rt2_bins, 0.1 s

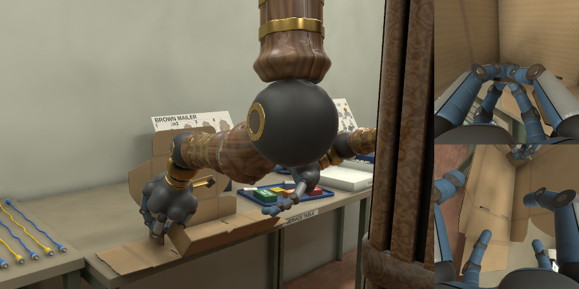R 440 -125 105, 46 75 -48, 89 -41 20, 169, tips 0 -97 179, 51 0 179, 0 92 179, -58 0 184. L 534 153 48, 57 -9 -82, -63 -68 -37, 1, tips 0 10 179, 9 0 178, -2 -11 178, -12 -2 178. Base. Camera -329 709 442, 74 -65 -17, -66 -75 0

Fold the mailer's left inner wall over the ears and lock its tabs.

0 128 128 128 128 128 128 26 128 128 128 128 128 128 128 128 128 131 128 128 128 128 128 128 128 128 255 128 128 128 128 128 128 128 128 128 128 128 128 128 128 128
